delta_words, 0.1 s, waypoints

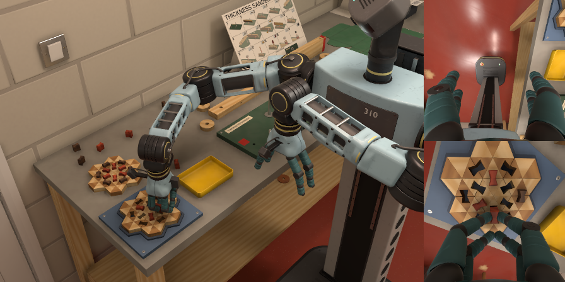R -162 942 919, 1 100 7, 26 -7 96, 5, tips 19 -10 131, 19 11 131, -19 8 130, -19 -7 130. L 150 756 838, 0 100 0, -70 0 71, 112, tips 19 66 131, 19 -66 131, -19 -66 131, -19 66 131. Base. Camera 1001, -2 61 79, 100 3 0

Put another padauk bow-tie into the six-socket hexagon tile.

R down 5 away 1 tipnear 1 close 5t500502499i500496498m500499500r500501500 L right 0 tipaway 0 B501500500
